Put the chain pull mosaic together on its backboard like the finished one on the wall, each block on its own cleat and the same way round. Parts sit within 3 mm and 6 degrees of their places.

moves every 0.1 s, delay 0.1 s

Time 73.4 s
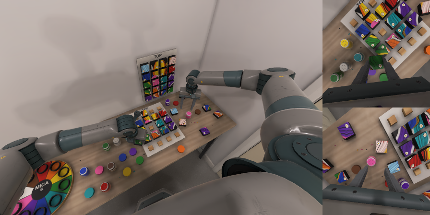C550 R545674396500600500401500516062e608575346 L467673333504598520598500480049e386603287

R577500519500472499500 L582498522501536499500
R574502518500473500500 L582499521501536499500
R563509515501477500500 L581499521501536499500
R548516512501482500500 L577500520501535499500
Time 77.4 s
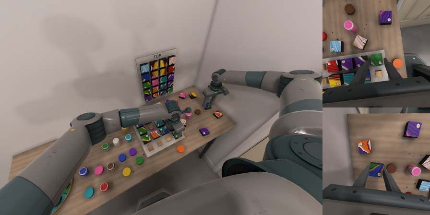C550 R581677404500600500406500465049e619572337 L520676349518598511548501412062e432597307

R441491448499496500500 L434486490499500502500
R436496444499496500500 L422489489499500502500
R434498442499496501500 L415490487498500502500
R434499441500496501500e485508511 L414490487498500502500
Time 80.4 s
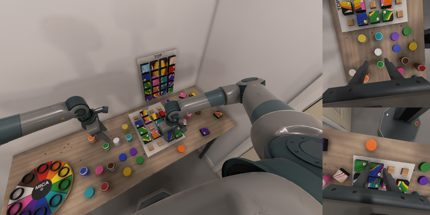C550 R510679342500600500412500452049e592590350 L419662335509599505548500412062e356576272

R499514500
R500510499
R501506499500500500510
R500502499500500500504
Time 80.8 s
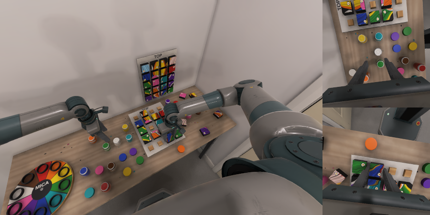C550 R510684342501600500413500451049e591592349 L419662335509599505548500412062e356576271

R501500500
R501494500
R501485501
R502473503
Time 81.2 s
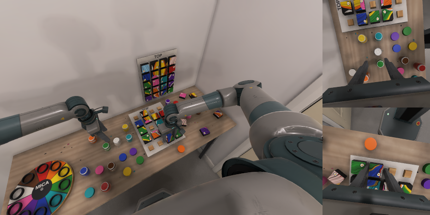C550 R510685342501600499413500451055e591592349 L419662335509599505548500412062e356576272

R502467507500501500504e506481506
R504473521500502500500e506479506
R507482538500504500500
R511492555500505500500
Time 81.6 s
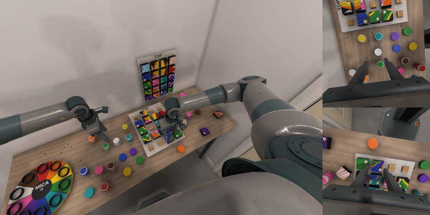C550 R510675345500600500412500452057e592587351 L419662335509599505548500412062e356576272

R514497567500506500500
R515499573501506500500
R516499576501506500500
R516500574501506500500e491492507
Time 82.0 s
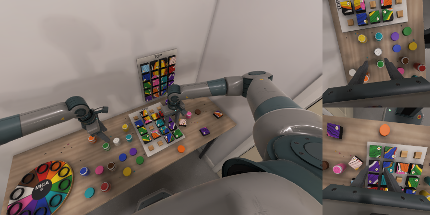C550 R515674366500600499409500458057e594582351 L419662335509599505548500412062e356576271

R515502572501506500500
R512509560501505500500
R509517546501504500500
R506520527
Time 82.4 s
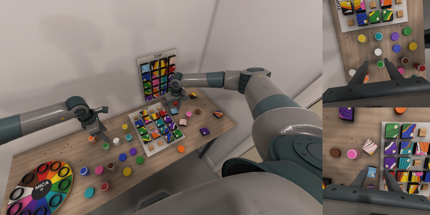C550 R520675391500600499407500464057e591580354 L419662335509599505548500412062e356576271

R503517512
R501511502
hold
hold
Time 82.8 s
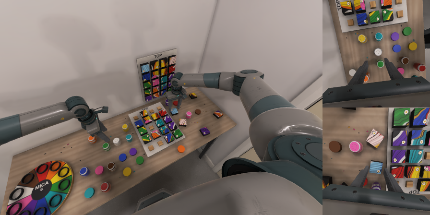C550 R521681398500600499406500466057e587583354 L419662335509599505548500412062e356576271

hold
R500506499
R501512499501500500500
R501516498
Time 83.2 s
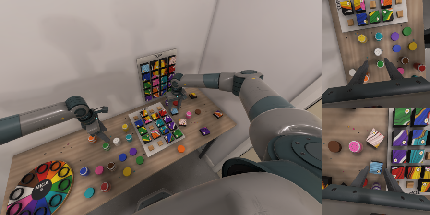C550 R521682399500600500406500466057e587584354 L419662335509599505548500412062e356576271

R501514498
R500509498
R500504499500500500460
R500501499500500500460
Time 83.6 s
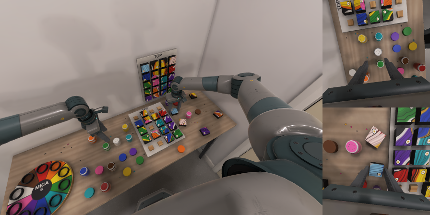C550 R522687398500600500406500466057e586586353 L419662335509599505548500412062e356576271

R500500499500500500490
R500500499500500500490
R500499499500500500490
R500491499
R499481499500499500500
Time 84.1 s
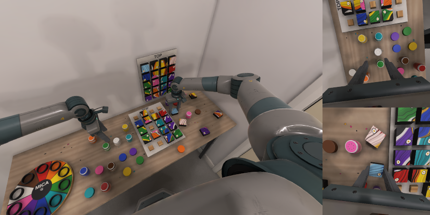C550 R521688399500600500406500466049e586586353 L419662335509599505548500412062e356576271

R492467497500495500500
R483459495500488500500
R466466491500476500500
R450478488500465500500
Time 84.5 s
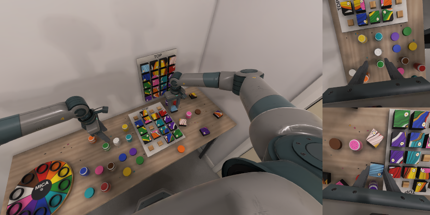C550 R518677398500600501409500458049e587582354 L419662335509599505548500412062e355576271

R436491485500457500500e451498515
R431496484500452499500 L499500499
R429498483500450500500
R428498482500450500500
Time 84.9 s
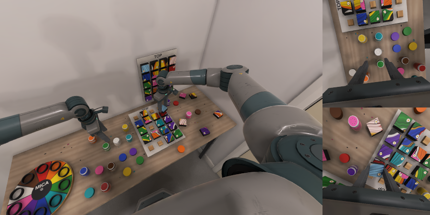C550 R497674393500600500442500419049e574581359 L419662335509599505548500412062e356576271

R428498482500450501500
R428498483501450501500
R430500483501450500500
R432502484501452500500
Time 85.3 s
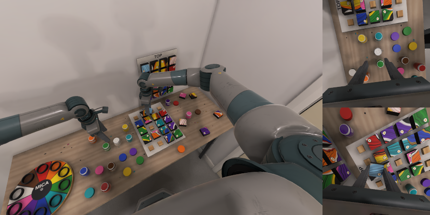C550 R472674387500600500498500400049e552581361 L419662335509599505548500412062e356576271

R443506486500459500500
R456511489500469501500
R475512493500481501500
R489511496
